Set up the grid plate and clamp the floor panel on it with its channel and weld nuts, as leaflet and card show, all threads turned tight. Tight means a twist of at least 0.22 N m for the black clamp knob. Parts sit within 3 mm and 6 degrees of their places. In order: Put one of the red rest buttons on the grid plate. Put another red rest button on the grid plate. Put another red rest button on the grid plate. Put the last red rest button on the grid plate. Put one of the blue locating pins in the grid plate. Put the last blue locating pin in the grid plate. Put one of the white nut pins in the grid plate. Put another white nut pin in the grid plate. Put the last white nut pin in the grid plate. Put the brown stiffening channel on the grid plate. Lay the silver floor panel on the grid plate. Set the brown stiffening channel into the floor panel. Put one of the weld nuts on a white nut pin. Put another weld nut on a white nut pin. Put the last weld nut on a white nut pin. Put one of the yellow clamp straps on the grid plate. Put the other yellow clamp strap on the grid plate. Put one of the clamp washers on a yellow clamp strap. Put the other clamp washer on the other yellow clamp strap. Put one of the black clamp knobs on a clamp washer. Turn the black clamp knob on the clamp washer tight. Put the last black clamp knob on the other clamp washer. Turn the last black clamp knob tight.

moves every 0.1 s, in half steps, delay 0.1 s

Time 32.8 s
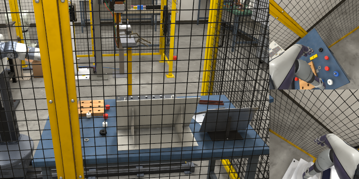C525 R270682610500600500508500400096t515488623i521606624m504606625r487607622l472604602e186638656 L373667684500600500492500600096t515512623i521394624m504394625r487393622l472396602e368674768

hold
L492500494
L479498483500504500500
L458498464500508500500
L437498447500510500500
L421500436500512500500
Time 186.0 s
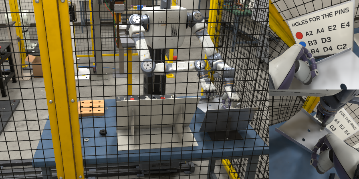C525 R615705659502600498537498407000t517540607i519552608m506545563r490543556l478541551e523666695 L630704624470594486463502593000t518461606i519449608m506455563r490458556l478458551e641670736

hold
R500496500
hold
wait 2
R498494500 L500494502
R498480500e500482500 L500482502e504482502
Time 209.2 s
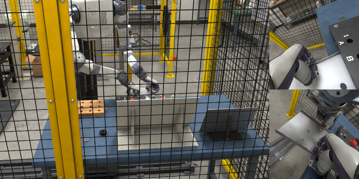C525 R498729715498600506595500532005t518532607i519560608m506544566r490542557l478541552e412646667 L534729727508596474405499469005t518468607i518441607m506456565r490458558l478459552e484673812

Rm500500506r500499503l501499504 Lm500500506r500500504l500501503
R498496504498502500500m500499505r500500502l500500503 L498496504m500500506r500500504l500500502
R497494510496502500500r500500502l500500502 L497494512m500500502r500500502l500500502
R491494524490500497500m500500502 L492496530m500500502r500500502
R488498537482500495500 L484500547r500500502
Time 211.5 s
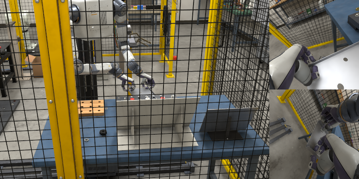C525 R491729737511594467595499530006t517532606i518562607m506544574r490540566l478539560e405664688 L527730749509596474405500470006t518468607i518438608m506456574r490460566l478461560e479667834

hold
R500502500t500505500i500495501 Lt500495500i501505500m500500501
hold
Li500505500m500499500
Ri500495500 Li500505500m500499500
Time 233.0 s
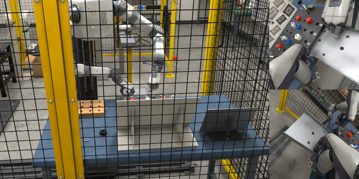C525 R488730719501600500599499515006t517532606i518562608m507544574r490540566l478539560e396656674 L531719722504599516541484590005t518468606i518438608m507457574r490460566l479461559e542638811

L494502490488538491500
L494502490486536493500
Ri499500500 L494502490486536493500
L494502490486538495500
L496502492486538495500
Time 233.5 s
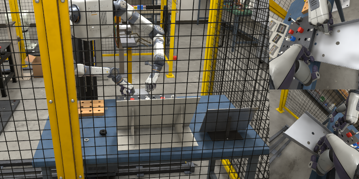C525 R488730719501600500599499515005t517532606i518562608m507544574r490540566l478539560e396656674 L529720719515599500570490570005t518468606i518438608m507457574r490460566l479461559e542639809

L496502492486538495500
L496502492486538497500
L497502490486538499500
L497504490484536499500
L496504490484536499500e499502486
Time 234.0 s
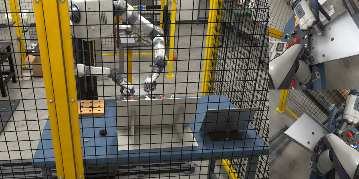C525 R488730719501600500599499515005t517532606i518562608m507544574r490540566l478539560e396656674 L528720716514597481590495544005t518468606i518438608m507457574r490460566l479461559e542640807

L496504492486536501500
L500500492486536501500
L498506494488530503500
L498510494492522502500
L500518496494514500500
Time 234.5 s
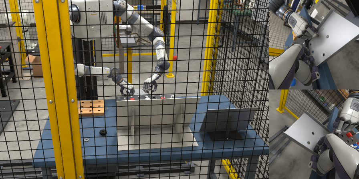C525 R488730719501600500599499515005t517532606i518562608m507544574r490540566l478539560e396656674 L527721713506594468598500518005t518468606i518438608m507457574r490460566l479461559e541642803

L500530498
L500538502500502500500
L500536500
L500524500
L500512500
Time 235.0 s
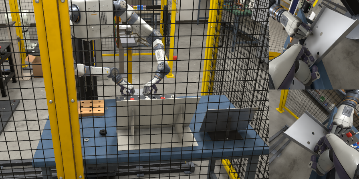C525 R488730719501600500599499515005t517532606i518562608m507544574r490540566l478539560e396656674 L527729713505594466599500515005t518468606i518438608m507457574r490460566l479461559e538645800

hold
hold
hold
Li500501501
R500502502
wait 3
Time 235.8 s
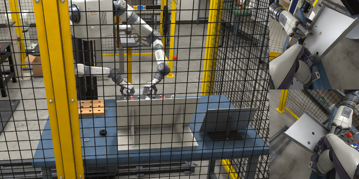C525 R488730719501600500599499515005t517532606i518562608m507544574r490540566l478539560e396656674 L527729713505594466599500515005t518468606i518439608m507457574r490460566l479461559e538645800

Rt500505500i501495500 Lt500495500i501505500
hold
Lt500496500i501505500
Ri500495500 Lt500498500i500504501
Li500504501
Rt500496500i500496500 Lt500504500i500504501
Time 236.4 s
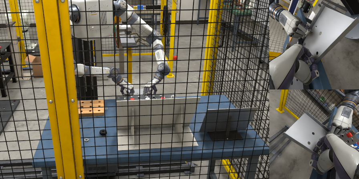C525 R488730719501600500599499515000t517537606i519555607m507544574r490540566l478539560e396656674 L527729713505594466599500515000t518463606i519446608m507456574r490460566l479461559e538645800

Rt500499499i500499499 Lt500500499i500502499
Rt501507496i501493496m500500498r500500498l500500498 Lt501490494i502509494m500500498r500500498l500499498
Rt502516491i503487491m500500497r500500497l501500497 Lt503481489i504515489m500500497r500500497l501500497
Rt503520487i504482487m500500497r500500497 Lt503480487i504518486m500500497l501500497
Rt502517489m500500497r500500497l501501497 L502502502m500500497r500500497l501499497
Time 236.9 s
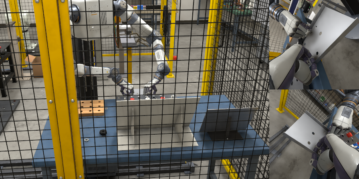C525 R488730719501600500599499515000t518539604i519552607m507544571r490540563l479539557e396656674 L527729713505594466599500515000t518461605i519448607m507456571r490460563l479461557e538646800

Rt502518489i504482487m500500497r500500497 Li505519486m500500497r500500497l501500498
R500500500m500500497l501500498 Li504519486m500500497l500500498
Rt502519488m500500497r500500497l500500498 Lm500500497r500500497l500500498
Ri504481485m500500497l500500498 Lt503481487m500500497l500500498
R500500506 L502502506
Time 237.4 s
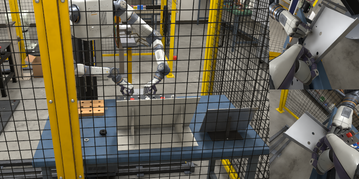C525 R488730719501600500599499515000t518540605i519552607m507544567r490540559l479540554e396656674 L527729713505594466599500515000t518461605i519448607m507456566r491460559l479460553e538645800

R499500516t503518487m500500497r500501498l500501498 L501500516m500500497r499499498l500499498
R498500530 L498498530
R494498542 L496498542
R493498550m500501498r499501499l500501499 L494498548i504519484m500499499r500499499l500499499
R493498552 L494498548
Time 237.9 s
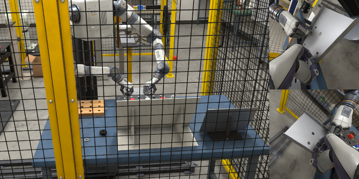C525 R487730724501600500599500514000t518540605i519552608m507544564r490541557l479541552e396658677 L526729718505594466599500515000t518460606i519448608m507456564r490459557l479459552e538645804

R495498550e507514520 L496498546
R494498546r500501499 L496498544r500498499
R494498544 L496498542
R494498544 L496498542
R494496540 L496496538e505482528
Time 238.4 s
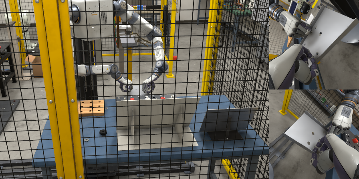C525 R486730736501600500599499515000t518540605i519552608m507545562r490542556l478542551e397662682 L525729730505594466599500515000t518460606i519448608m507455563r490457556l478459551e539642815

R496494534 L496494530
R497490520 L499488516
R498484508 L500484506
R498482502 L500484500
hold
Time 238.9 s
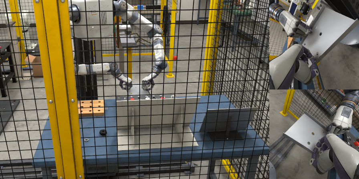C525 R485727742501600500599499515000t518540605i519552608m507545562r490542556l478542551e397664686 L524726735505594466599500515000t518461606i519448608m507455563r490457556l478459551e540638821

hold
L502498500
hold
R500492500 L502490500
R500480500502500500500 L502478500
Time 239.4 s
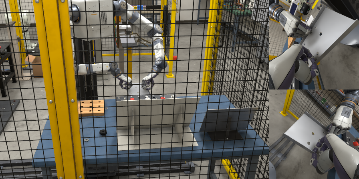C525 R485727742501600500599500515000t518540605i519552608m507545562r490542556l478542551e397664686 L524726735505594466599500515000t518460606i519448608m507455563r490457556l478459551e540638821

R500456500 L500456500
R498432500 L500434498502500500500
R498416500502500500500e511484473 L500416498
R498410500 L500410498502500500500
R498422500502500502500 L500422500502500500500
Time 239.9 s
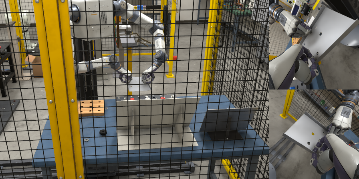C525 R485712742501600501599499514000t518540605i519552608m507545562r490542556l478542551e398662682 L524711735505594467599500515000t518460606i519448608m507455563r490457556l478459551e543632824

R500444502 L502444500
R500468502 L502468500
hold
L502494500
hold
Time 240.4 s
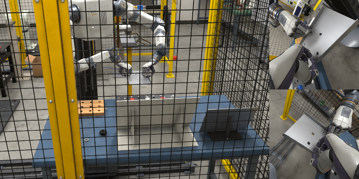C525 R485702742500600502599499514000t518540605i519552608m507545562r490542556l478542551e401660680 L524701735505595468599500515000t518460606i519448608m507455563r490457556l478459551e545627827

hold
B502503500
B508510500
B516521500
B524533499
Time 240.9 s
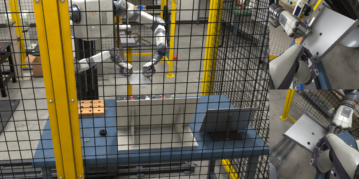C525 R489702742501600502599499514000t518540605i519552608m507545562r490542556l478542551e406660680 L528701735505595468599499515000t518460606i519448608m507455563r490457556l478459551e550627827

B531543499
L510504501 B536549499
B538551500
B537551499
B535549499
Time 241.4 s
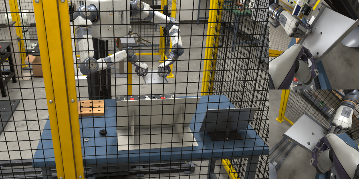C525 R521702744500600502599500514000t518540605i519552608m507545562r490542556l478542551e435660682 L559702738505595468599500515000t518460606i519448608m507455563r490457556l478459551e580627829

B531543499
B525534500
B517523500
B508511500
hold
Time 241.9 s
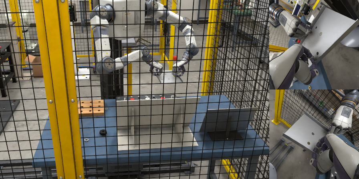C525 R541702746500600502599500514000t518540605i519552608m507545562r490542556l478542551e455660684 L580702739504595468599501514000t518460606i519448608m507455563r490457556l478459551e600627830

hold
hold
hold
hold
hold
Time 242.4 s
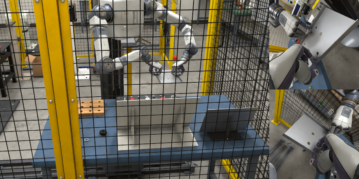C525 R539702746500600502599499514000t518540605i519552608m507545562r490542556l478542551e454660684 L578701739505595468599500514000t518460606i519448608m507455563r490457556l478459551e599627830

hold
hold
R498498500 L498498500
Re483516523 L500500500
Re470530542
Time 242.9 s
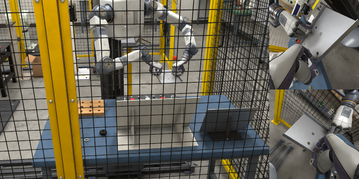C525 R539702746500600502599499514000t518540605i519552608m507545562r490542556l478542551e454660684 L578701739505595468599500514000t518461606i519448608m507455563r490457556l478459551e599627830

Re465534552
Re469530552
Re476520539
hold
hold
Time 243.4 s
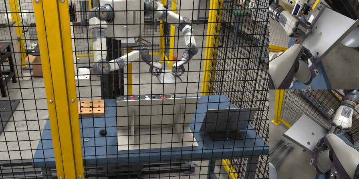C525 R539702746500600502599499514000t518540605i519552608m507545562r490542556l478542551e447667696 L578701739505595468599500514000t518461606i519448608m507455563r490457556l478459551e599627830

hold
R498498496500498500500 L498498498500498500500
R494498490500496500500 L496498496500496500500
R493498484502494500500 L494498494502494500500
R493498482502492500500 L494498492502492500500
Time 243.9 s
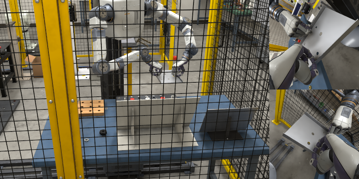C525 R539702744500600502599499516000t518540605i519552608m507545562r490542556l478542551e446666695 L577702739505595468599500516000t518461606i519448608m507455563r490457556l478459551e599627830

R493498482500492500500 L494498492500492498500
R493498482500494500500 L494500492500492498500
R493500484500494500500 L494498494500494500500
R493498482500492500500 L494498492500494500500
R493498482500492500500 L494498492500492500500
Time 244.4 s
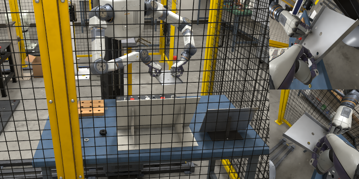C525 R537702740500600503597499523000t518540605i519552608m507545562r490542556l478542551e444663688 L576702736508595469597500523000t518461606i519448608m507455563r490457556l478459551e599628830

R493498482500492500500 L494498492500492500500
R493498484500494500500 L494496494500492500500
R493498484500494500500 L494498494500494500500
R493498484500492500500 L494498494500494498500
R493498482500492500500 L494498492500492500500
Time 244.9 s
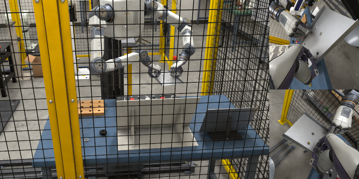C525 R535702735501600503596499529000t518540605i519552608m507545562r490542556l478542551e442660683 L575702735510595470596500529000t518461606i519448608m507455563r490457556l478459551e599628830

R493498480500492500500 L492498492500492500500
R493498476500490500500 L492498490500490500500
R488500465500484500500 L485498485500484500500
R484500453500480502500 L479498479500478500500
R479500437500474502500 L475498473502474498500
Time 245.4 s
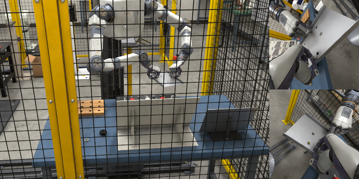C525 R533702727500600503592499540000t518540606i519552608m507545562r490542556l478542551e439654675 L572702731513595471591500541000t518461606i519448608m507455563r490457556l478459551e598630829

R478498429500470500500 L470498469502470498500
R478498425500468500500t503518487i504481483r500501499 L466498468500470500500
R480498427500468500500 L466498470500468500500
R480498427500468502500 L464498470500468500500
R482498427500470502500 L464498468500468500500
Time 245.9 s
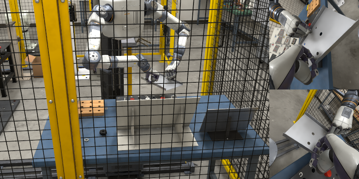C525 R528702711499600502579499562000t518540606i519552608m507545562r490543556l478542551e436642664 L565702724520595476579499562000t518461606i519448608m507455563r490457556l478459551e596635826

R482498429502470500500 L462498466498468500500
R484498429502468500500 L462498466500468500500
R486498431500468500500 L460498466500468500500
R486498431500468500500 L460498464500468498500
R487498433500468500500 L458498464500468498500
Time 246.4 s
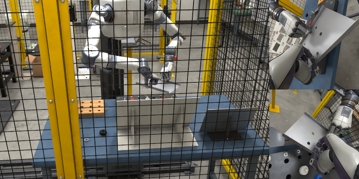C525 R524702692498600503559499581000t518540606i519552608m507545562r490543556l478542551e435634658 L555702715526595482558499581000t518461606i519448608m507455563r490457556l478459551e587648820

R489498432500468500500 L458496464500468500500
R489498434498468500500 L456498464500468500500
R491498434498468500500 L456498462500468498500
R491498436500468502500 L456498460500470498500
R491498436500468502500 L454498460500468500500
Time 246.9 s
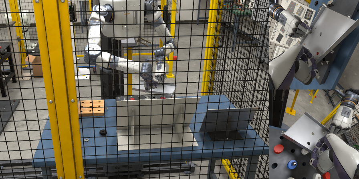C525 R521702675498600502534499594000t518540606i519552608m507545562r490543556l478542551e439631656 L545701706530595490533499594000t518461606i519448608m507455563r490457556l478459551e571663811

R491498438498468500500 L454498458500468500500
R493498438498468500500 L454498458500468500500
R493500440498470500500 L454498458500470500500
R495500446500470500500 L456500460500472500500
R496500456500476502500 L464498468500478498500
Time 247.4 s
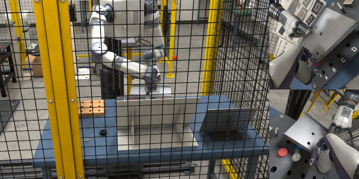C525 R519702659498600502507499600000t518540606i519552608m507545562r490543556l478542551e449629656 L533702695531595499506499600000t518461606i519448608m507455563r490457556l478459551e551671797

R496500468498482502500 L473500475500484498500
R497506478498488500500e524492497 L479508483500488500500
R497516484498490500500 L483516489500490500500
R498522492 L492522494
R500524496 L498524498500498500500
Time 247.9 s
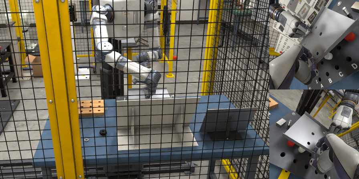C525 R518705652497600501493499600000t518540606i519552608m507545562r490543556l478542551e457628656 L527705690532595503492499600000t518461606i519448608m507455563r490457556l478459551e540672789

R500516500 L500516500
L500506502
hold
hold
hold
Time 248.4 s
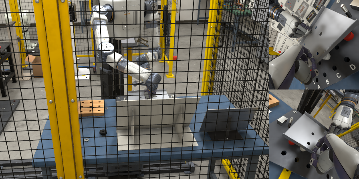C525 R518708652497600501493499600000t518540606i519552608m507545562r490543556l478542551e458629657 L527707690532595503492499600000t518461606i519448608m507455563r490457556l478459551e539672790

hold
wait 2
R500504500 L502504502e510498499
R502510502 L504510502
R502516502 L504516502
R500518502 L500520502t503481488i504519483
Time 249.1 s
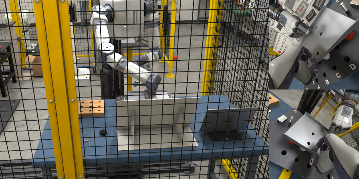C525 R519710652497600501493499600000t518540606i519552608m507545562r490543556l478542551e459630658 L528709690532595503492499600000t518461606i519448608m507455563r490457556l478459551e541672790

R498520500 L498522502
R500522500 L498522502
R500522500 L500522502
R500520500 L500522502
R500512500
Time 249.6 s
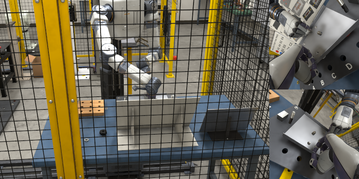C525 R518716652497600501493499600000t518540606i519552608m507545562r490543556l478542551e462633660 L528715690532595503492499600000t518460606i519448608m507455563r490457556l478459551e540672791

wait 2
L500502500
Rt503518488
R498502500t502514492i503485488 Lt502486491i503515488
Rt501505497i501494496 Lt501495497i501506496
Rt500499500i500501500 Lt500501500i500499500
Rt500497500i500503500 Lt500503500i500497500
Rt500495500i499506500 Lt500506501i500494500
Rt500490501i498511500m500499505r500498504l500499501 L500502500t500510500i499488500m500501505r500502504l500500503
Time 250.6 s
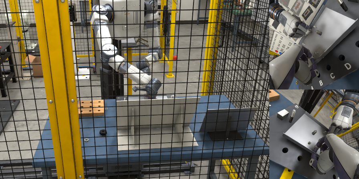C525 R518716652497600501493499600000t518538606i519553608m507545562r490543556l478542551e462633660 L528716690532595503492499600000t518462606i520447607m507455563r490457556l478459551e540672791

Rt500493502i498512500m500499506r500499503l501498505 Lt500507501i498487500m500502507r500501504l500501503
Rt500497501i499510500m499501507r500498507l500499504 Lt500502500i498489501m499502508r500502507l501502506
R502498500i500504500m499500506r500499504l500499503 L500498500i498494501m499500506l500501504
R502484500i500500501m500500505l500500502 L502484500500500502500m499499504r500500504l500500503
R506468500502504500500i500497500m500499504r500500502 L504470502i499500501r500500502l500500502
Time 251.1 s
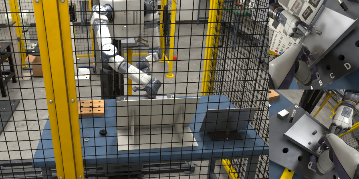C525 R518716652497600501493499600009t518531607i518567607m506544571r490540562l478540555e462633660 L528715690532595503492499600009t518469607i517433608m506457572r490459563l478460557e540673791

R516460501502510500500i500496500r500500502l501500502 L514460509500496502500i500504500r500500502
R530460504500516500500r500500502 L529458519500492504500i501505500m500500501
R544462506498522498500r500500502l500500502 L543460528498488508500l500500501
R556466507500528498500r500500502 L554464535499486510500r500500501
R567466509500532498500e522486497 L568460545499482510500
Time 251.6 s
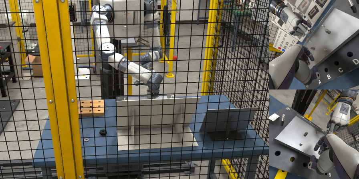C525 R525707653498600501506499600007t518531607i518563608m506543574r490540565l478540558e461630658 L534706695527596504486500599007t518468606i518436608m506457574r490459565l478460559e544672796

R573464508500536500500l501500501 L579454550499480512500
R577460508500538498500 L585450552497478512500e540492546
R577460510500540498500 L585450554497478512500e542490546
R577460510498540498500 L585450556497478512500
R577460510498540498500 L583452556497478514500
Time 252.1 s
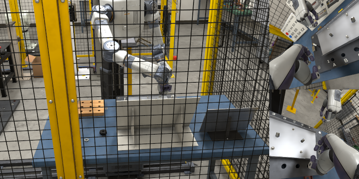C525 R544697655499600502538499592007t518531607i518563608m506543574r490540566l479540559e468627658 L554694708516599505469500595006t518468606i518437608m506457574r490459566l478460559e554670808

R575460510498540498500 L583450554495478512500
R577460510498540498500 L583450554495478512500
R575462508498538498500 L581452554495478512500
R571464508500536498500 L579456552495478510500
R554472507500528498500 L560468539496484508500
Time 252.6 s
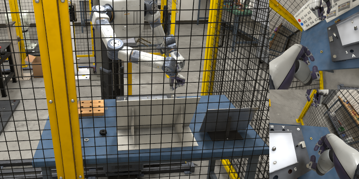C525 R564687658500600500568500574007t518531607i518563608m506543574r490540566l479540559e475624660 L575681722503600502450500587006t518468606i518437608m506457574r490459566l478460559e561666819

R536482504498518498500e516484499 L539478526498490506500
R516492501498510500500e508488498 L519490511
L504496502500498500500
hold
hold
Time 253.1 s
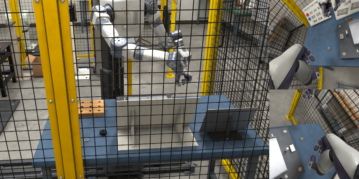C525 R571683659500600500576500565007t518531607i518563608m506543574r490540566l479540559e477622660 L582677727499600500445499583006t518468606i518437608m506457574r490459566l478460559e563665821

B500500499
B503504492
B509512477
L502502500 B516522460
R506504498 B521530446
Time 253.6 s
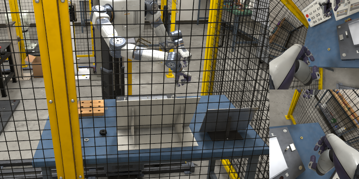C525 R568683655500600500579500562007t518531607i518563608m506543574r490540566l479540559e475622660 L583676723500600500448500586006t518468606i518437608m506457574r490459566l478460559e571665816

B524537436
B524541430
B523544427
B519543429
B515539437
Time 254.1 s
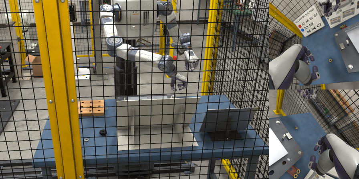C525 R561684640500600500590500544007t518531607i518563608m506543574r490540566l479540559e471622664 L590677703500600501468499595006t518468606i518437608m506457574r490459566l478460559e595665799

B511532448
B507523463
B503513479
hold
hold
